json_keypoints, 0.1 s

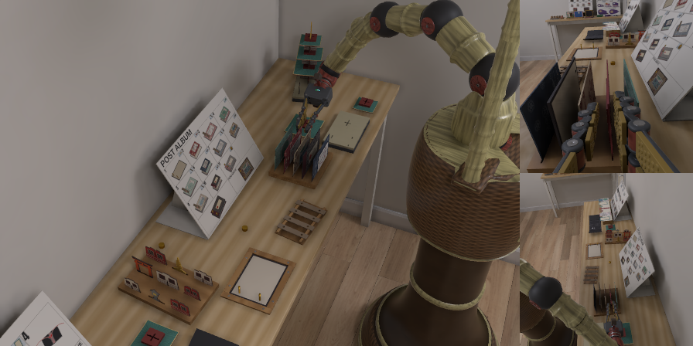R 614 34 108, -24 94 -26, 97 24 -1, 18. Base. Camera -338 1459 1447, 46 -57 -67, -79 -62 -1
{"arm": {"points": [642.3, -78.6, 139.1, 595.5, 29.2, 108.2, 632.1, 38.4, 107.9]}, "base": [0.0, 0.0, 0.000]}

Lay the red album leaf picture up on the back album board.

{"arm": {"points": [638.8, -64.4, 121.0, 592.4, 43.4, 89.9, 629.0, 52.5, 89.6]}}
